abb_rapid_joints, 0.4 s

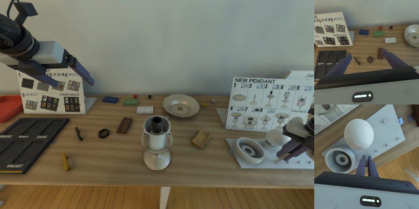R joints 100 83 -113 88 -89 77 46, 398 -546 58, 0 0 -100, -66 -75 0, 10. L joints 128 62 -104 111 -95 81 54, 533 312 342, 57 6 -82, 10 -99 0, 120. Torso joints 401. Base. Head 0 39. Camera 156 0 541, 78 0 -63, 0 -100 0
T_ROB_R: MoveAbsJ [100.0,83.3,-113.4,88.1,-88.6,76.6,45.8], vmax, fine, tool0;
T_ROB_R: g_MoveTo 10.1;
T_ROB_L: MoveAbsJ [128.3,61.9,-104.3,110.9,-94.9,81.5,54.2], vmax, fine, tool0;
T_ROB_L: g_MoveTo 120.4;
Set_torso [400.7];
Set_base [0.0,0.0,0.0];
Set_head [0.0,39.0];

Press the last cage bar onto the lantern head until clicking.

T_ROB_R: MoveAbsJ [106.2,84.7,-106.0,91.7,-88.7,89.8,46.2], vmax, fine, tool0;
T_ROB_R: g_MoveTo 0.1;
Set_base [0.1,0.1,0.0];
